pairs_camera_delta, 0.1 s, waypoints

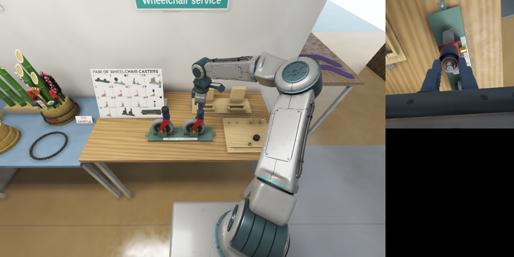R 41 -98 841, 0 63 78, -17 77 -62, 26. Base. Head 0 51. Camera 799, 0 -63 -78

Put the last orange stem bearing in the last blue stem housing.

position x=+0 y=+1 z=+1 rotation rx=-0.1 ry=+0.1 rz=+0.0 grip=-26 | base forward=+0 left=+0 turn_left=+0.0 | head pan=-0.2 tilt=+0.0
